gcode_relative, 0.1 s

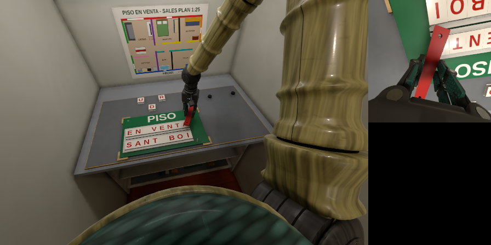R 638 -311 85, 1 -1 -100, 64 77 0, 30. Head -25 48. Camera 122 -34 647, 61 -28 -74, -42 -91 0

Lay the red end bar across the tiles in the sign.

G91 G1 X-20.8 Y3.6 Z-1.6 A0.1 B-0.1 C6.5 S23.8
